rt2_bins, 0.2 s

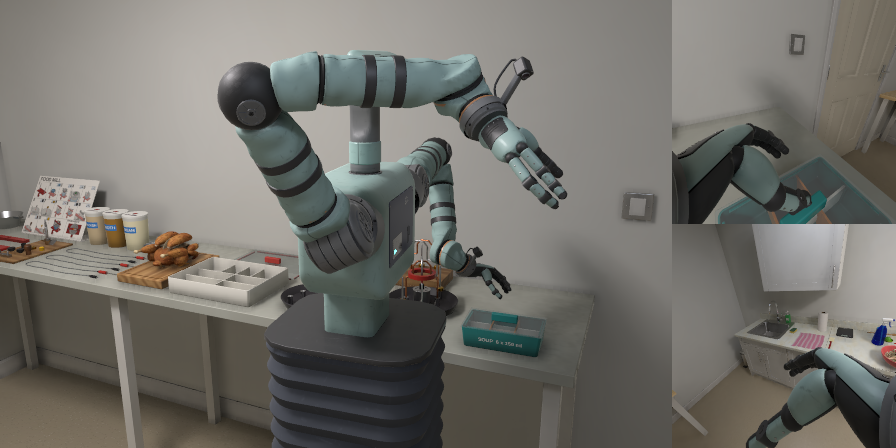R 362 -363 1489, 74 10 -67, 3 -99 -12, 81, tips 13 -10 103, 18 89 104, 3 90 105. L 233 483 1021, 68 -19 -71, -24 -97 3, 54, tips 13 -8 104, 18 -71 105, 3 -77 105. Base. Camera 371 -1159 1633, -35 90 -25, 94 35 -2

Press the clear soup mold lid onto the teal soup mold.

0 128 127 128 128 128 128 0 128 128 128 128 128 128 128 128 128 123 149 149 128 128 128 97 128 128 128 128 128 128 128 131 128 128 128 128
